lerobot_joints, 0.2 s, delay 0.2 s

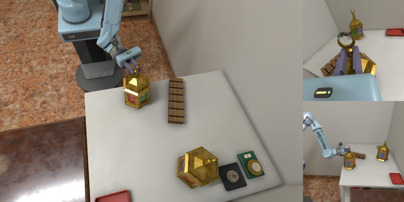R joints -51 52 -38 123 29 -91 -124, 627 233 200, 92 39 -1, 39 -92 -1, 16. Torso joints 515. Camera 1030 180 707, -45 15 -88, 24 97 5
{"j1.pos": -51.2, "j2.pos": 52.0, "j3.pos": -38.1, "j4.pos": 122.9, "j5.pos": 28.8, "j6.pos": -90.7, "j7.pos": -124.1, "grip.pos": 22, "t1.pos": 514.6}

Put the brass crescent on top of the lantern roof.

{"j1.pos": -51.2, "j2.pos": 52.0, "j3.pos": -38.1, "j4.pos": 122.9, "j5.pos": 28.8, "j6.pos": -90.7, "j7.pos": -124.1, "grip.pos": 43, "t1.pos": 514.6}
